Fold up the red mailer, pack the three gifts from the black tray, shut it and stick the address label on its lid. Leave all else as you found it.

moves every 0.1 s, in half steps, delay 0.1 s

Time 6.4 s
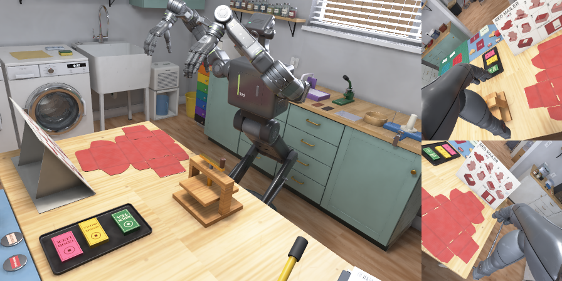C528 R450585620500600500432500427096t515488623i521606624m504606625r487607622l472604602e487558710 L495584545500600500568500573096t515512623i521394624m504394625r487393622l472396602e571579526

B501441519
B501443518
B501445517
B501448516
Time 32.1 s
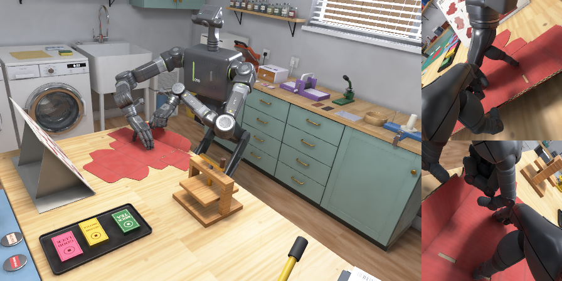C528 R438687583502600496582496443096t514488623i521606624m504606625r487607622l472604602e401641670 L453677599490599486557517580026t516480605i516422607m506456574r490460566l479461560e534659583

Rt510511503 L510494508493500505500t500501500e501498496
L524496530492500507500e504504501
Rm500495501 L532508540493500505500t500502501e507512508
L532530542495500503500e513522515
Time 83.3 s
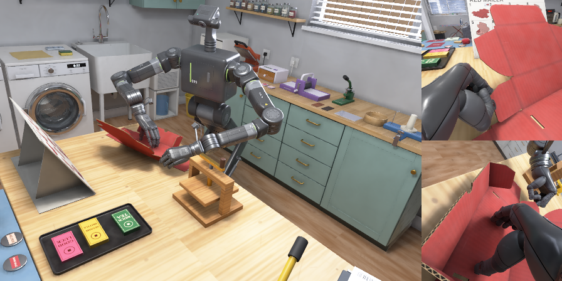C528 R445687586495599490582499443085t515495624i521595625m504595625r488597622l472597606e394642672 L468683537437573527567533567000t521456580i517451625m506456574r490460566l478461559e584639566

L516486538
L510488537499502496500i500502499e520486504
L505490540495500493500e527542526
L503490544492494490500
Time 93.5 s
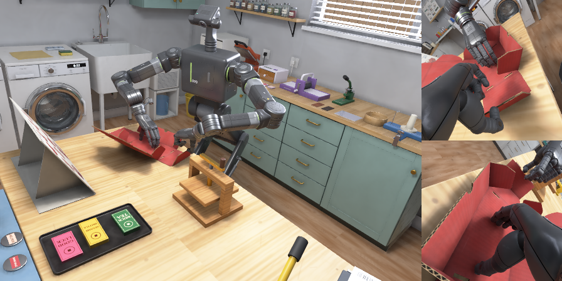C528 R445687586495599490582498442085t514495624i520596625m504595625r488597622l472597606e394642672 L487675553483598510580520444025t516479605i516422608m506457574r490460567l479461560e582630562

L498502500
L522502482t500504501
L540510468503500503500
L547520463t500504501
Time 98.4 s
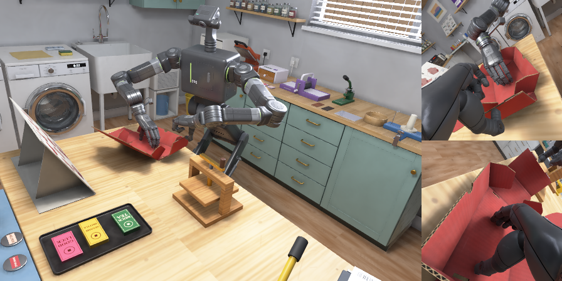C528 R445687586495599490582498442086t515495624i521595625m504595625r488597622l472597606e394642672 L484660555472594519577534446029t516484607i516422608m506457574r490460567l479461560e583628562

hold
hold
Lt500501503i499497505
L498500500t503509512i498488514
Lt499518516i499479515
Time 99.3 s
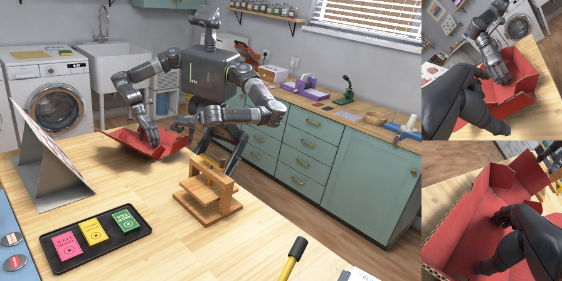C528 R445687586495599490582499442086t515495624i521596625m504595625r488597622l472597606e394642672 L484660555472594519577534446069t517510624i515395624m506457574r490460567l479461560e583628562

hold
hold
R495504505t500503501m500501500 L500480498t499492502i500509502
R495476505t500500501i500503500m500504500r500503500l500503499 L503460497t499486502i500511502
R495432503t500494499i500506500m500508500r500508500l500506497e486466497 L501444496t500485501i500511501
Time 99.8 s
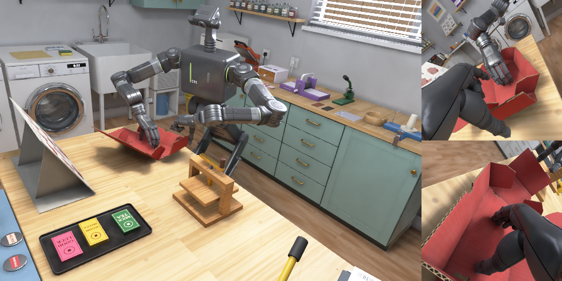C528 R445687586495599491582499443084t515497625i521596625m504596625r488597622l472597606e394642672 L484658555472594519577534446065t515508624i515400625m506457574r490460567l479461560e583628562

R497392503t500491498i500506500m500510500r500508500l500507496e483448492 L499442504t500489500i500511500
R489386514i500506499r500506499 L497456516498500498500t500492499i500510499
R479404520500504498500 L494478527495500497500t500489500i500510500
R467426519502522498500r500502500 L492496535493500494500t500493500
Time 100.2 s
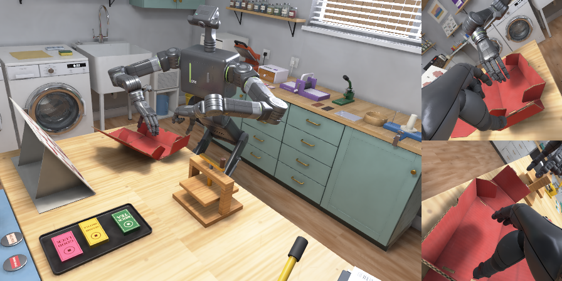C528 R443668587495599490582498443096t515488623i521604625m504606625r488606622l473602604e391634672 L484649556473594519578533446042t515493624i515415625m506457574r490460567l479461560e583624561

R464440513505540497500i500501500 L489496539491500494500t500494500i500506500m500500499r500500499l500500499
R466458505505554497500 L490496545490500492500t500501500i500502500m500499500l501500500
R474474498505560495500 L488496553490500490500t500498500i500504500m500500501
R477486495505562495500 L487496557488500489500t500497500m500500501e491480494
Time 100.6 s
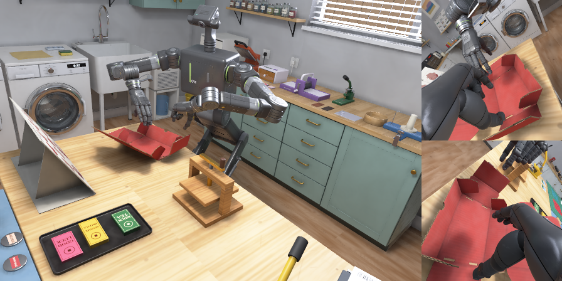C528 R436658589495600494563499422096t515488623i521606624m504606625r488607622l473602604e388628676 L482648563478597513579525444034t515487625i515421625m506456574r490460566l479461560e583623561

R479494493505562497500 L485496556488500491500t500496500
R481496494505562497500 L485500558488500491500t501492499i501508499m500500498r500500499l500500499
R483498492505562497500 L487504559488498489500t500499500i500501500m500500499r500500501l499500500
R483498492505560497500e504492482 L488512555488498489500i500498500
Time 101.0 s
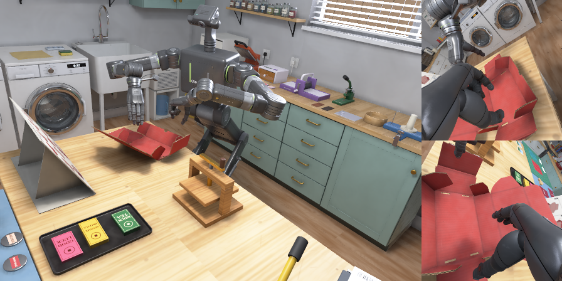C528 R432657588497600500526501403096t515488623i521606624m504606625r488607622l473602604e387627676 L479648574485599505581515443024t516481624i516427625m506456574r490460565l479461559e580619559

R481500492505562497500e505492479 L489524549490500492500m500500501
R481500492505562497500e508496473 L492534535493500494500l501500500
R483502492505562495500e511498470 L498542520497500497500r500500499
R483502492505560495500 L500542510
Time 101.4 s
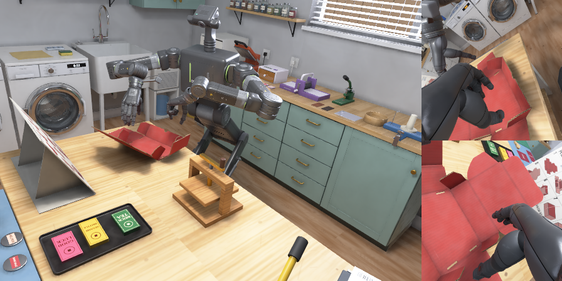C528 R429657586500600504484504401096t515488623i521606624m504606625r488607622l473602603e388626672 L477654581490600498582507443028t515483625i515423625m506456574r490460567l479461560e576618558

R483504492505560497500 L501538504
R483508494507562497500 L502532502
R483514494507560497500 L500528500
R487528495505544497500 L500524500
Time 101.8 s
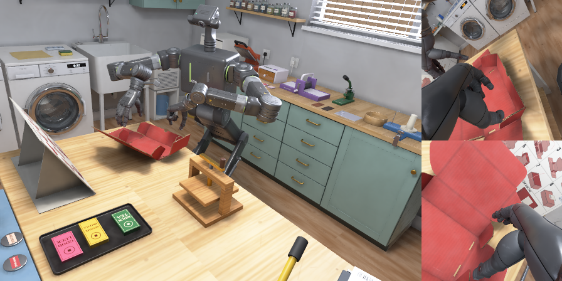C528 R425658584505600507446509416096t515488623i521606624m504606625r488607622l473602603e391626666 L477661582490600498582507442029t515483625i515423625m506456574r490460566l479461559e576622559

R492540498502526498500 L500520502
R498530502500512500500
R500514502
R500500502 L502498502
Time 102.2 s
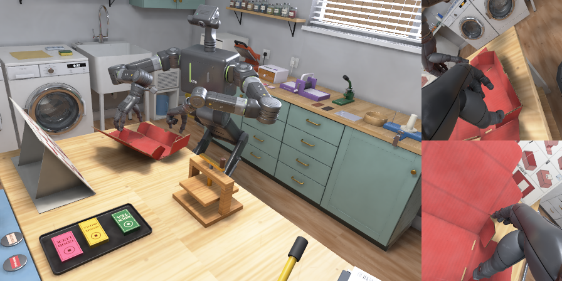C528 R424665584508599507432511427096t515488623i521606624m504606625r488607622l473603603e393629663 L477665582490600499582507442029t515483625i515423625m506456574r490460566l479461559e576624559

hold
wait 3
L502496502
hold
hold
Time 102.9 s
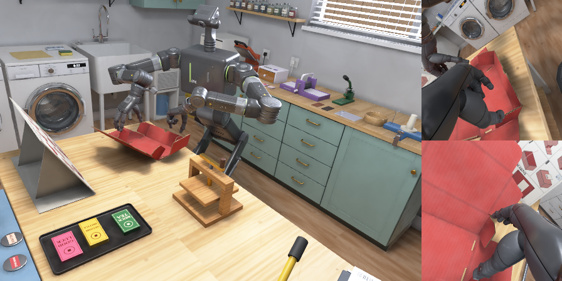C528 R424665584507599507432510427096t515488623i521606624m504606625r488607622l472603603e393629663 L477664582490600498582507443029t515483625i515423625m506456574r490460566l479461559e576624559

L502498502
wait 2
R500510500 L497510503
R500522500 L493522505
R505526505 L495526505
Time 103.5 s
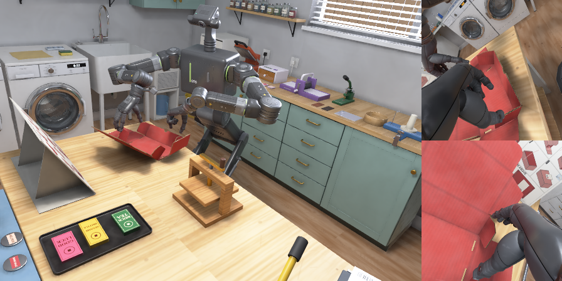C528 R424666583507599507432510427096t515488623i521606624m504606625r488607622l472603603e393629663 L477666582490600498582507443029t515483625i515423625m506456574r490460566l479461559e577624559

R510520512 L498518502
R511510515500500500500 L498510500
R511504515502500498500e498498502 L497506495
R513500517e496494501 L492506490e491496496
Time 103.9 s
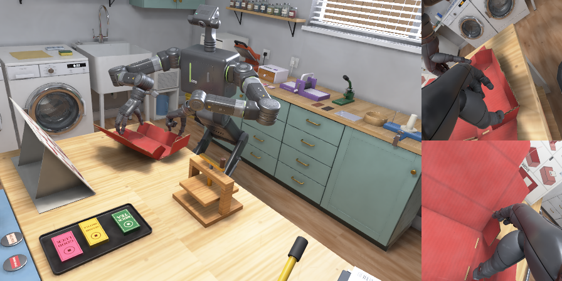C528 R425669585507600507432510427096t515488623i521606624m504609625r488607622l472603603e394632664 L476668582490600498582507443029t514484624i515423625m506456574r490460566l479461559e576625559

R514498520505500497500m500496501 L489506485e491494496
R516496522 L485506484e486500497
R519496527505500495500m501495501 L485508484t502499500
R520498529m501495501 L485506482500500500500
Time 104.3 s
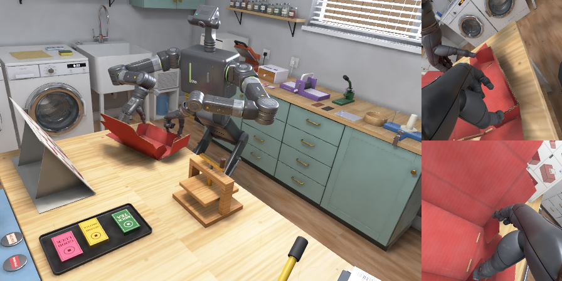C528 R427668588507599508432511427096t515487623i521606624m504609624r488607622l472603603e393631664 L474669579491600498582507442029t514483624i515423625m506456574r490460566l479461559e574625559

R522502529505500495500m501494502 L485508482
R522504529505500495500 L484510482t502500500
R520506529506500493500 L484510482
R518508529m500498501 L487510485
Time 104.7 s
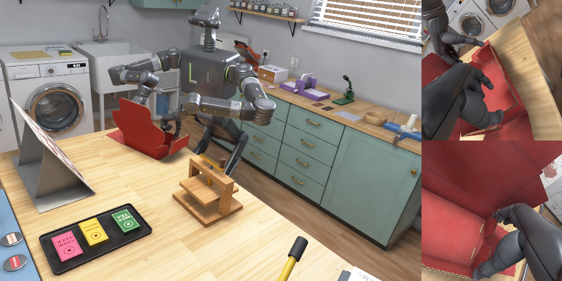C528 R431668594510599510433514428096t515487623i521606624m504604626r488607622l472603603e392631666 L471670575491600498582506442028t515482624i515423625m506456574r490460566l479461559e570625558

R517510526m500499500 L489510487
R514514520497500505500 L493506492
R511518513489500514500 Lt502501501
R510524510481500520500m499498501
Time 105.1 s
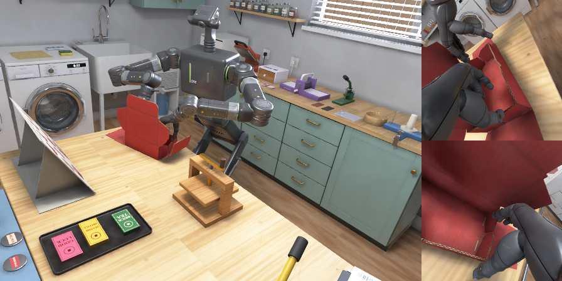C528 R434670597508599508432512427096t515488623i521606624m505607625r488607622l472603603e392633667 L469671573491600498582506442027t515482624i515423625m506456574r490460566l479461559e568627558

R508528510477500521500
R506528510479498520500 Lt501502500
R504526509482498516500
R505524507487500513500m499497501 Lt500503500
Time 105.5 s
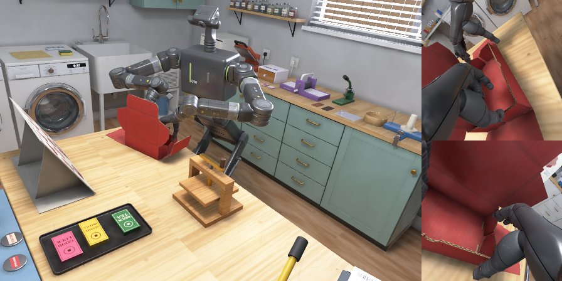C528 R435673598493599492433489427096t515488623i521606624m504607625r488607622l472603603e393636669 L469671573491600498582506442027t516482624i515423625m506456574r490460566l479461559e568627558

R503524505487500511500
Rm500495501
Rm500495502
R500510502m501494502
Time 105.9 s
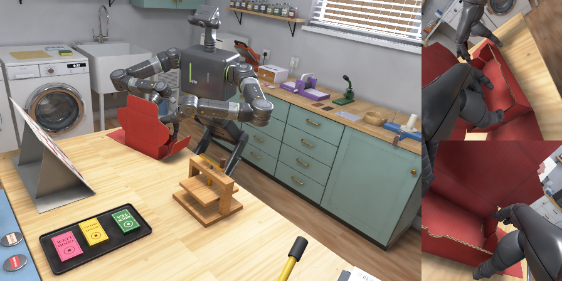C528 R435675598485597483434477428096t515488623i521606624m503608624r488607622l472603603e394639670 L469671573491600498582506442028t515482624i515423625m506456574r490460566l479461559e568627558

Lt500503500
hold
Rm501493502 L500496500
R500514502505500497500 L500484500
L500460500
R502514502m500493502 L500430500
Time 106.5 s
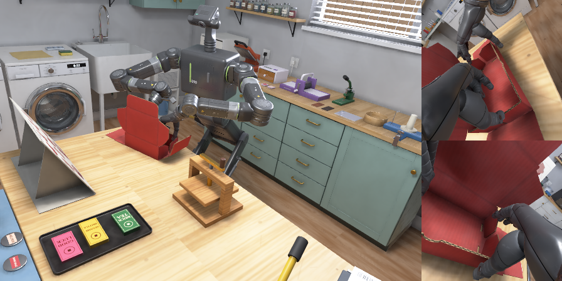C528 R434675598484597483434476429096t515487623i521606624m504608625r488607622l472603603e394639670 L469670573491600498582506442030t515485624i515423625m506456574r490460566l479461559e568626558

Rm500492502 L500426500501490506500t500499500
L496444501502474519500t500498500
Rm501491503 L495470503502460527500e553496510
Rt501501501 L495478503503454531500e561498513
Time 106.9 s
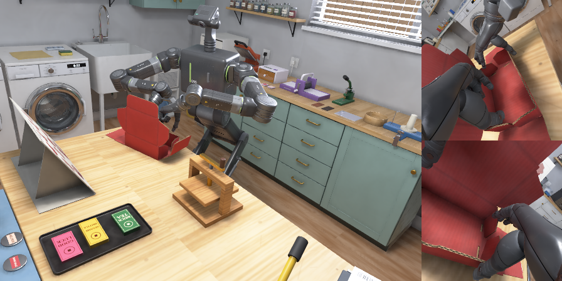C528 R435675598484597482434476429096t515487623i521606624m504608625r488607622l472603603e394639669 L468658573484599497587513452029t515484624i515423625m506456574r490460566l479461559e571622558

L493480505503454533500
Rm501490502 L490482506503452533500
L481482510503454531500
L468482515503454531500
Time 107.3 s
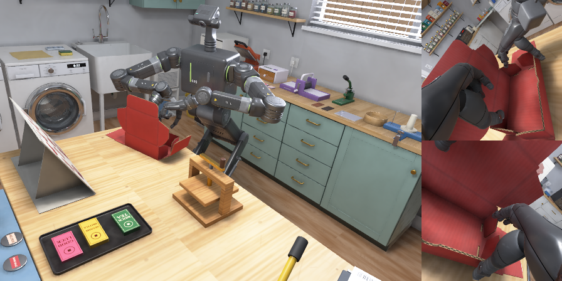C528 R435675598484597482434476429096t515487623i521606624m504608625r488607622l472603603e394639670 L466654573465593490592533481029t515483624i515423625m506456574r490460566l479461559e581623560

Rt501501500m500489502 L443482524502460529500
L416486535501470523500
Rm500489502 L405490538499484512500
Rt500501500m501488502 L412496536
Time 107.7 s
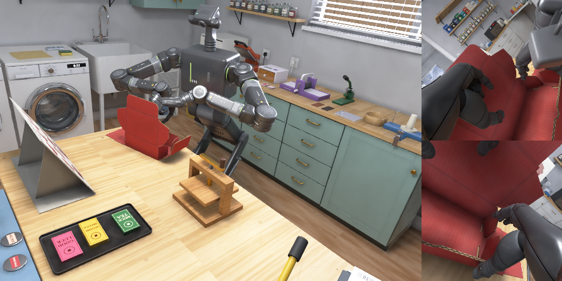C528 R435675598484597482434476429096t516488623i521606624m504608625r488607622l472603603e394639670 L454651578453586482587549503029t515483624i515423625m506456574r490460566l479461559e573635561

L433496518
L453490492500498500500
L464484467
Rt499502500m500488502 L469486456
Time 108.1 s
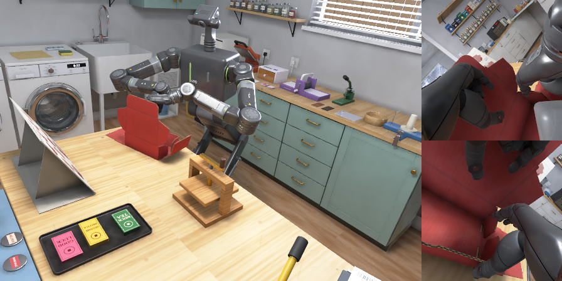C528 R434675598484597482434476429096t516489623i521606624m505607625r488607622l472603603e394639669 L441650580453586480587549505029t515483624i515423625m506456574r490460566l479461559e557639561

L467492454e485480493
Rm500488502 L468498452e485482493
Rt500502500 L467504454e485486495
L469510456
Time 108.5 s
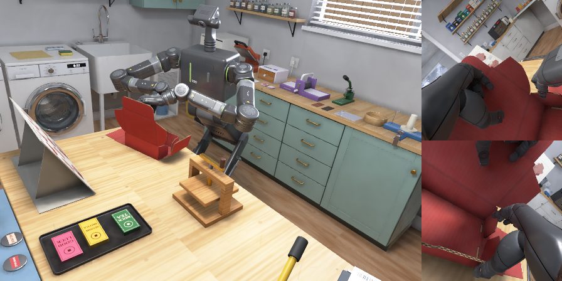C528 R434675598484597482434476429096t515491623i521606624m504607625r488607622l472603603e394639669 L435649571452586480587549504028t515483624i516424625m506456574r490460566l479461559e554636560

Rm500487502 L472512461i499499500
L477514466
L489506483
L508494510
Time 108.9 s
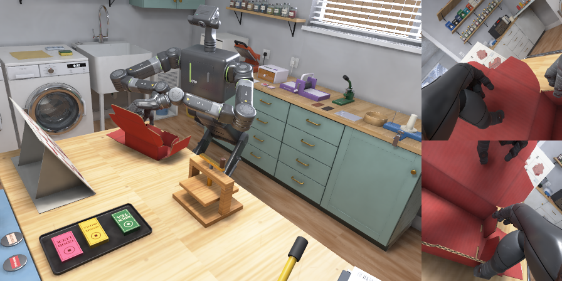C528 R434675598484597482434476429096t515492623i521606624m504607625r488607622l472603603e394639669 L430651563452586480587549504028t515483624i516425625m506456574r490460566l479461559e551634560

L534488524i499498500
L559492521i499498500
L585500513500500500500i499499500
Rm499487503 L608502512
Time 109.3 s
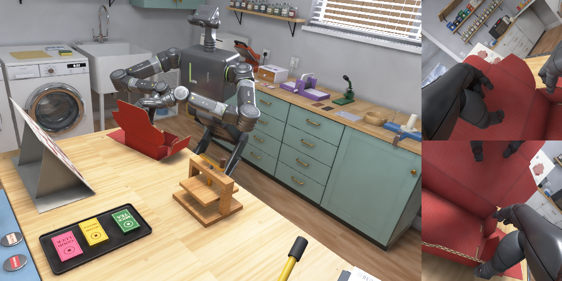C528 R434675598484597482434476429096t515491623i521606624m504607625r488607622l472603603e394639669 L438650567452586480587549504029t515483624i515423625m506456574r490460566l479461559e555635560

L621502508500504500500
L629502502502510498500
L615502491503518495500i501501500e631432519
Rm500486502 L588500481503522495500e601418516
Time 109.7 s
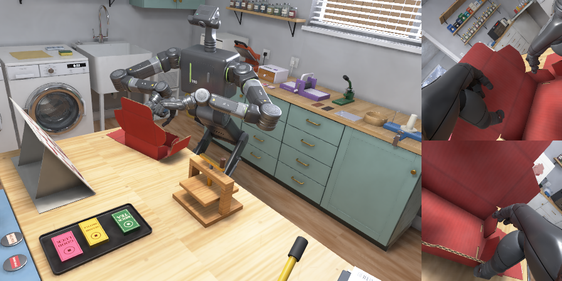C528 R435675598484597482434476429096t515492623i521606624m504607625r488607622l472603603e394639669 L461650568452586482587549501029t515483624i514423625m506456574r490460566l479461559e578633562

Re498498502 L563498473503524495500
Rt501501501 L554498469505524495500
L551494466505524495500e543474518
L551494464505528495500e533504518
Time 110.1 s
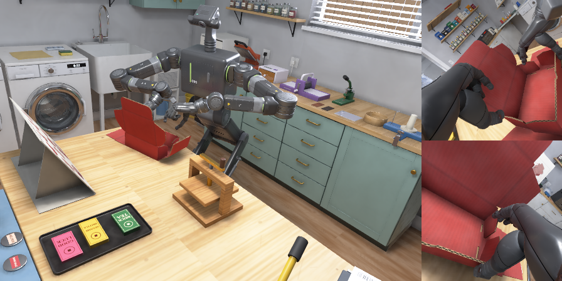C528 R435675598484597482434476429096t516491623i521606624m504607625r488607622l472603603e394639669 L474651563453588492588546488028t515483624i515423625m506456574r490460566l479461559e594619565

L551496464505532495500e521522515
Rm501485502 L549494464505534495500
L559496454506540493500
L572498442506548491500
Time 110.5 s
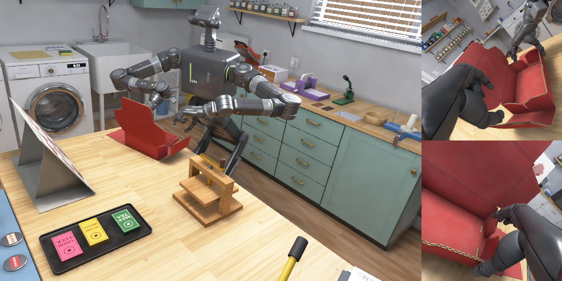C528 R435675598484597482434476429096t516492623i521606624m504607625r488607622l472603603e393639669 L485650556455589504585544472028t515483624i515423625m506456574r490460566l479461559e599621568

L573514438509550496500
L562536444515544499500
L537554461514530503500
L515558479511516505500e473524492
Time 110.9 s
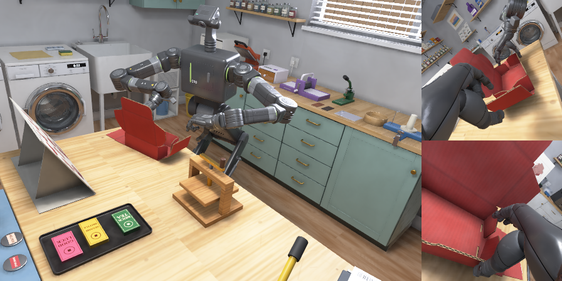C528 R435675598483597482434476429096t516492623i521606624m504607625r488607622l472603603e393639669 L499654546460589523574546451028t515483624i515423625m506456574r490460566l479461559e595625567

L501542494507506504500
hold
L498502502
hold
